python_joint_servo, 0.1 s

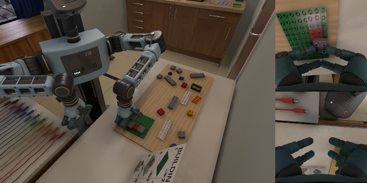R joints 124 44 -113 121 -68 80 130, 385 -133 877, 0 0 -100, -50 87 0, 32, tips 19 -24 109, 19 24 109, -19 24 109, -19 -24 109. L joints 109 25 -111 98 -75 75 -3, 464 65 814, 1 0 -100, 34 -94 1, 20, tips 19 17 109, 19 -19 110, -19 -6 104, -19 6 104. Torso joints 541. Base. Camera 870 -123 1451, -61 38 -69, 54 84 -2
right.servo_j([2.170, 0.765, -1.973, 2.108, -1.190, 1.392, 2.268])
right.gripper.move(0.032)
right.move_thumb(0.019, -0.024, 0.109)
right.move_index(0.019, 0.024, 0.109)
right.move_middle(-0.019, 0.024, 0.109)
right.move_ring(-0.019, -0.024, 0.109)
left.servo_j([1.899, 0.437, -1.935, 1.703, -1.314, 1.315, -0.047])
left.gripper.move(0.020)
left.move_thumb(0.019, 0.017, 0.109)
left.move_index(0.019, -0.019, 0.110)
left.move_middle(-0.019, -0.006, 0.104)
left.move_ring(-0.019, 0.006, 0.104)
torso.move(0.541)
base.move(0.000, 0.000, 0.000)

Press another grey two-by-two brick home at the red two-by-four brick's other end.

right.servo_j([2.170, 0.764, -1.973, 2.108, -1.191, 1.392, 2.268])
left.servo_j([1.928, 0.436, -1.936, 1.844, -1.311, 1.295, 0.207])
left.gripper.move(0.005)
left.move_thumb(0.019, 0.009, 0.104)
left.move_index(0.019, -0.006, 0.101)
left.move_middle(-0.019, -0.004, 0.103)
left.move_ring(-0.019, 0.004, 0.103)
